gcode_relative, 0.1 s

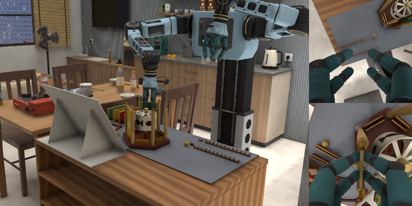R 441 -129 169, 3 0 -100, 82 58 2, 0, tips 19 -6 130, 19 9 130, -19 8 131, -19 -7 131. L 409 187 423, 16 -6 -98, -35 -94 0, 24, tips 19 20 131, 19 -20 131, -19 -20 131, -19 20 131. Base. Camera 1582 962 590, -71 -66 -25, -68 73 2

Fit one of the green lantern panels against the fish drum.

T1 G91 G1 X0.1 Y0.7 Z-0.9 A0.0 B0.0 C0.0 S0.1
T1 M100 (thumb) 0.0 -5.1 4.0
T1 M100 (index) 0.0 5.6 6.8
T1 M100 (middle) 0.0 6.8 7.6
T1 M100 (ring) 0.0 -6.6 7.6
T2 G91 G1 X0.0 Y0.0 Z0.0 A0.0 B0.0 C0.0 S23.6
